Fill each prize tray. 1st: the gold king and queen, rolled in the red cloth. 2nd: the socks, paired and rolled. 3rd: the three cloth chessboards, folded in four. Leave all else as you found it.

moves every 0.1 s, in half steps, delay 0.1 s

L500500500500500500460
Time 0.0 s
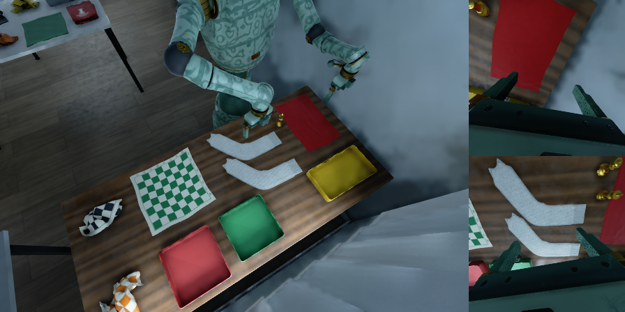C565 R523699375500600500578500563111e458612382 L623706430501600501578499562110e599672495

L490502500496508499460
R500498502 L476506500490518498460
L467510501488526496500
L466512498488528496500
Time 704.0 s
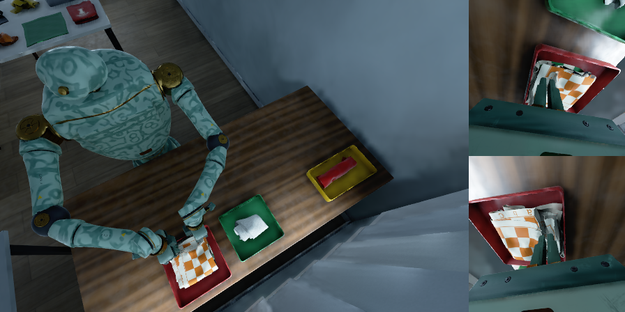C565 R442733253525596491445522581005e358668273 L461735266496596472555478419005e482688351

R511504469492500497500 L517506472492500497500
R511506469492500497500 L517506472494500497500
R509510469492498497500 L516508474494498497500
R509514471494498497500 L514514476492498497500
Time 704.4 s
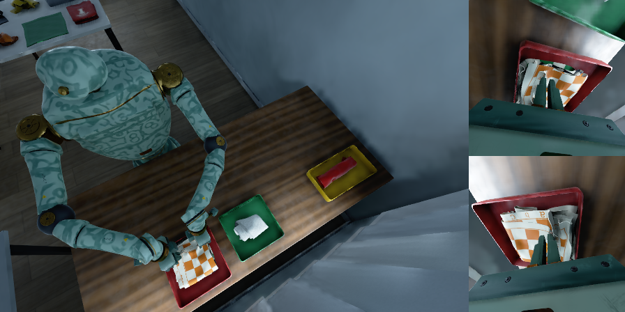C565 R444735245527595486446527580005e361670275 L465736259499594467554473420005e479687348

R508518475494498497500 L512518480492498497500
R505524483 L508524487
R501526492 L503526494498498498500
R498518498498500498500 L500516500
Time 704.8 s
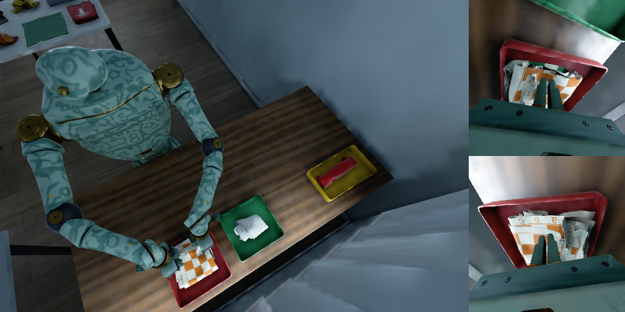C565 R446740241529594484445530578005e364674277 L468741256501593464555470422005e476689347

hold
L500500502500500500497
hold
L500500500500500500507
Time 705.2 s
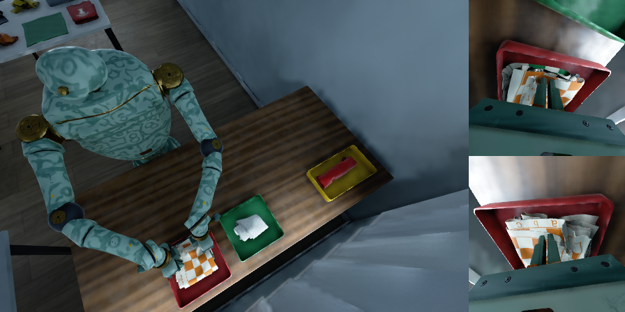C565 R446741240530594484445531578005e364675277 L468743256501593464555469423000e476689347

hold
hold
L500498502498500500497
L499498504500500500500
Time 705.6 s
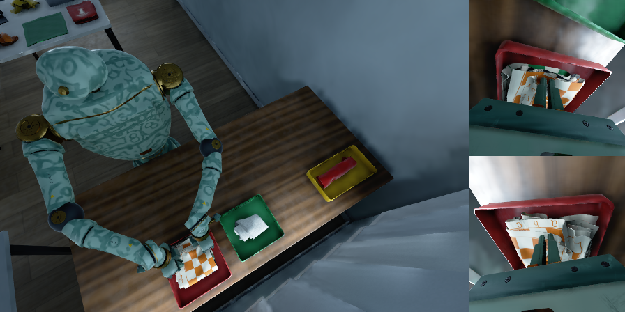C565 R446741240530594484445531578005e364675277 L468743255501593464555469423004e476689347

R497500508502500502500 L497500508502500502507
R494500513504500503500 L492500513504500503500
R491500517504500503500 L489502516504500503500
R489502516504500503500 L489502516506500503500
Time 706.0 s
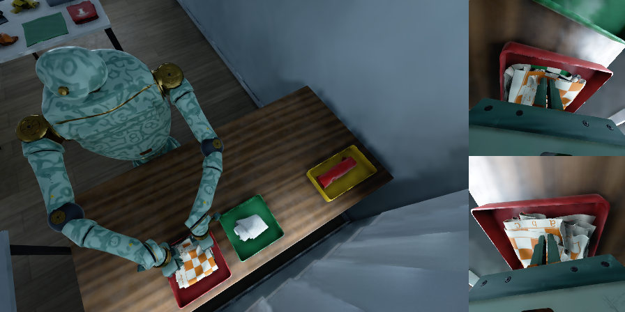C565 R445742242528595485445529578005e363674276 L467743257500594465556471422004e477690348

R491502517506500503500 L491502517506500503500
R491502517506500503500 L491500515504500503500
R491500517506500503500 L491502517504500503500
R489500516506500503500 L489500516506500503500
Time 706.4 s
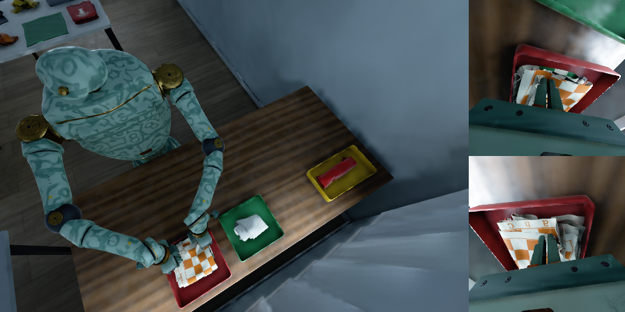C565 R443742245527596488444526579005e361674276 L465744260499595468556474421004e477691349

R491500517504500503500 L489500516506500503500
R491500517504500503500 L489500514506500503500
R491500517506500503500 L491502517506500503500
R491500515506500503500 L491502515
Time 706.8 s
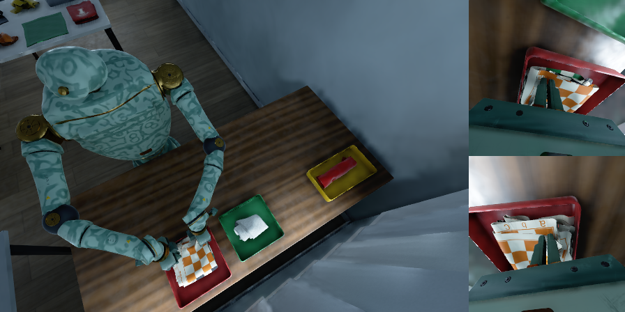C565 R441743249524597491444521580005e360674275 L463744264496596472557479420004e478691351

R494500509 L494500509502500500500
L497500506502500500500
L500500502
hold
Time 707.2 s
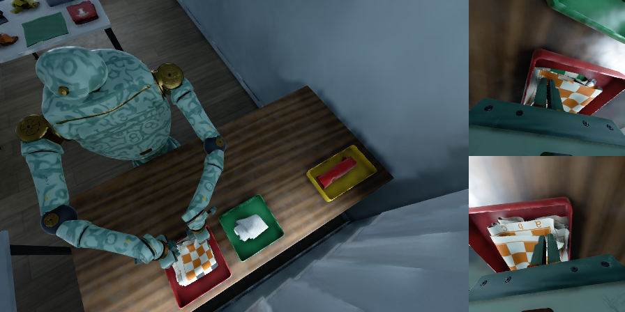C565 R440743250523597493443519580005e359674275 L462744265496596473557480420004e479692351

R500498502
hold
R500494500 L500494500
R500478500 L500476500
R500458500 L500456500e513476496
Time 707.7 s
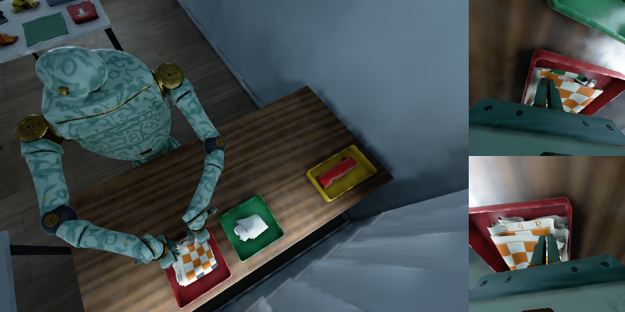C565 R440742250523597493443519580005e359673274 L462744265496596474557481420004e479691351

R500446498 L502446500498500500500
R499446496498500498500 L504446501
R496448497 L504448503498502500500
R494448497 L503450505
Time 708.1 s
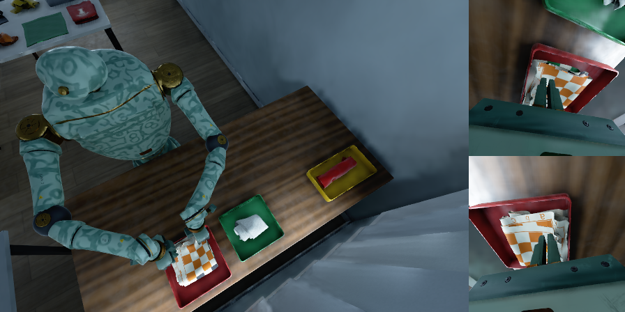C565 R440731249524597492444520580005e357667272 L463733265496596472557480420004e482686351

R492450501 L503448509
R489450504500502500500 L502450512
R487450506 L502450512500502498500
R489454506500502500500 L502454512
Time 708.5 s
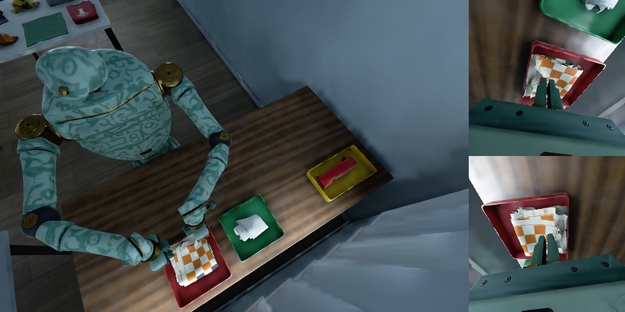C565 R438722249524597492444521580005e354662271 L463723267496596472556479420004e485682351

R493470503 L501470508
hold
R500500502
hold
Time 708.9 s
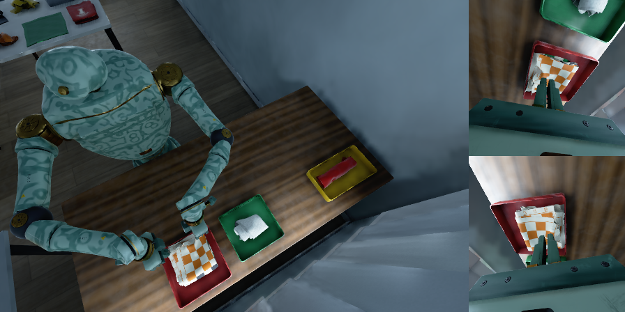C565 R437716250524597492445521581005e352658270 L464717268496596472555479420004e487679351

R495496503498500500540 L501496506500502500540
R480484511496500497540e471484493 L502484525498502498540
R462472520494502497540 L501472543495502495540
R451466524492504497540 L501466553493502495540
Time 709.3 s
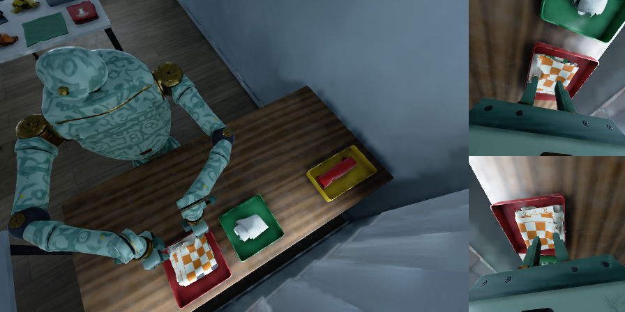C565 R434714251525596490445523581046e347656269 L464715271497596471554477419044e491678355

R451466526492504497540 L503468555493502495540
R453466525492504497531 L503468553495502493528
R451466524492502497500 L501468553495502493500
R451470528492502497500 L501472555495502493500
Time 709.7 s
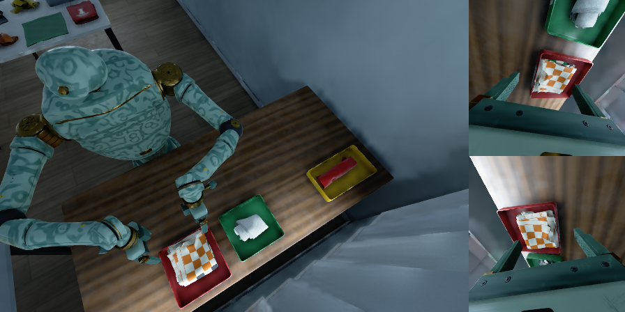C565 R425707256527595484448528581110e337652268 L465709281501594466552471420110e497677361

R450474532492502497500 L498478559495502495500
R448478532492502497500 L500480561495502493500
R448480532492504497500 L500480561495502493500
R448480532492504497500 L498480560493502493500
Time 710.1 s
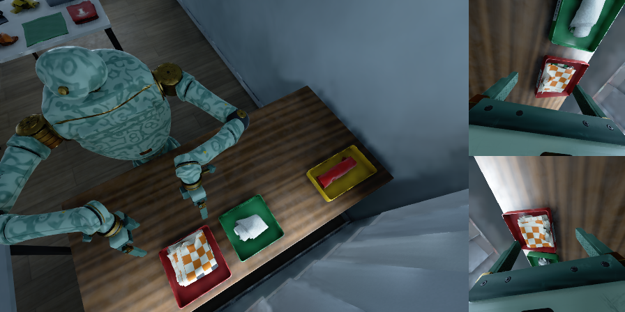C565 R414702262530593478450535579110e325649268 L465704294505592462550464421110e503674370

R448480534492502497500 L498480560493502493500
R448480534490502496500 L498482559495500493500
R448480534490502496500 L498482559495500493500
R448480534492502497500 L498482559495500493500
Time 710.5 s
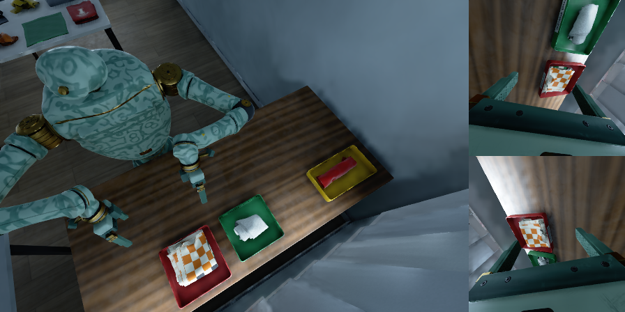C565 R401697270533589470454543578110e311647271 L465699308510589456546457423110e509670382

R452482532494502499500e459486513 L499482557495502495500
R470488519496502499500e476486510 L498488536496502497500
L500496512
hold
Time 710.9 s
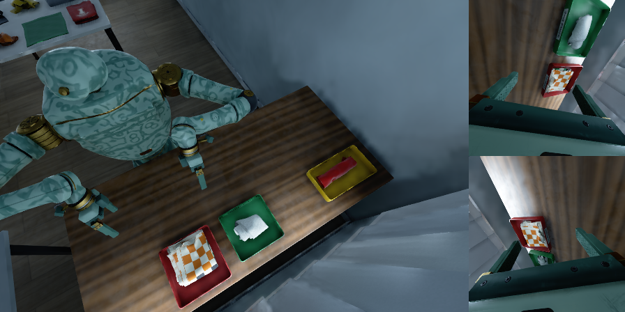C565 R393694275534587465456547576110e305645273 L464696317513587453544452424110e511667388

hold
hold
R500498502
R500498502
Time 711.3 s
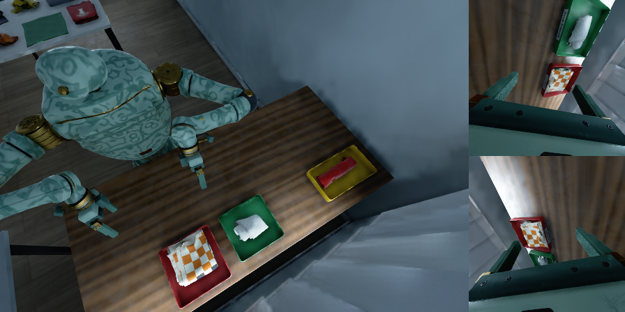C565 R393694275534588466456547576110e305645273 L465696317513587453544453424110e511667387

R500498502
R500498502
R500498502
hold
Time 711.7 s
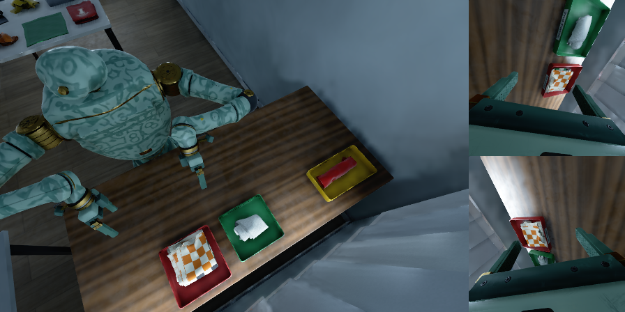C565 R393694275534588466456547576110e305645273 L465696317513587453544453424110e511667387

hold
hold
hold
hold
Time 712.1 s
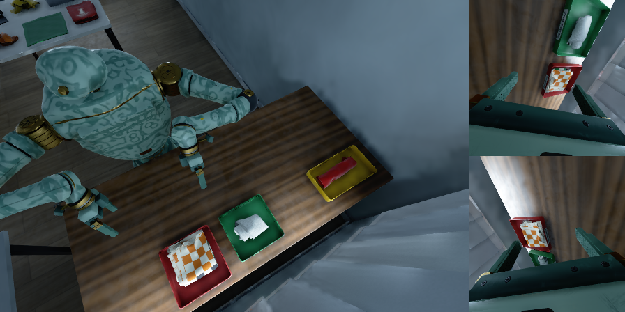C565 R393694276534588466456547576110e305645273 L464696317512587453544453424110e511667387

done
